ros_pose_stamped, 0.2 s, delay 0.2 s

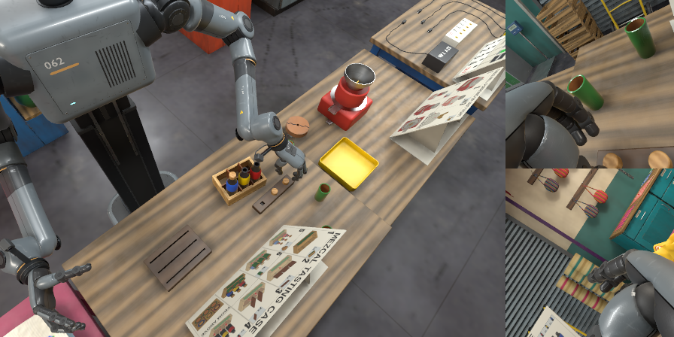R 459 -284 218, 60 79 14, 80 -60 0, 96, tips 17 -13 122, 29 106 123, 6 107 125, -18 107 121. L 465 380 85, 1 -1 -100, -81 -58 0, 33, tips 17 -22 123, 26 -71 124, 6 -72 124, -13 -41 67. Camera 748 -98 979, -35 38 -86, 63 78 8
right_pose: {position: {x: 0.4593, y: -0.2845, z: 0.2179}, orientation: {x: -0.587, y: -0.294, z: -0.676, w: 0.334}}
right_gripper: {position: 0.0960}
right_thumb: {thumb_x: 0.0169, thumb_y: -0.0127, thumb_z: 0.1219}
right_index: {index_x: 0.0291, index_y: 0.1060, index_z: 0.1235}
right_middle: {middle_x: 0.0056, middle_y: 0.1070, middle_z: 0.1246}
right_ring: {ring_x: -0.0180, ring_y: 0.1068, ring_z: 0.1211}
left_pose: {position: {x: 0.4648, y: 0.3799, z: 0.0850}, orientation: {x: 0.889, y: -0.457, z: 0.005, w: 0.001}}
left_gripper: {position: 0.0334}
left_thumb: {thumb_x: 0.0170, thumb_y: -0.0215, thumb_z: 0.1235}
left_index: {index_x: 0.0257, index_y: -0.0713, index_z: 0.1245}
left_middle: {middle_x: 0.0056, middle_y: -0.0716, middle_z: 0.1245}
left_ring: {ring_x: -0.0131, ring_y: -0.0405, ring_z: 0.0666}

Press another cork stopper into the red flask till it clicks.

right_pose: {position: {x: 0.4594, y: -0.2842, z: 0.2179}, orientation: {x: -0.587, y: -0.294, z: -0.676, w: 0.335}}
right_thumb: {thumb_x: 0.0168, thumb_y: -0.0127, thumb_z: 0.1219}
right_index: {index_x: 0.0291, index_y: 0.1059, index_z: 0.1235}
left_pose: {position: {x: 0.4646, y: 0.3823, z: 0.0614}, orientation: {x: 0.891, y: -0.453, z: 0.005, w: 0.001}}
left_gripper: {position: 0.0333}
left_thumb: {thumb_x: 0.0171, thumb_y: -0.0216, thumb_z: 0.1235}
left_index: {index_x: 0.0254, index_y: -0.0713, index_z: 0.1245}
left_middle: {middle_x: 0.0056, middle_y: -0.0713, middle_z: 0.1245}
left_ring: {ring_x: -0.0133, ring_y: -0.0406, ring_z: 0.0659}
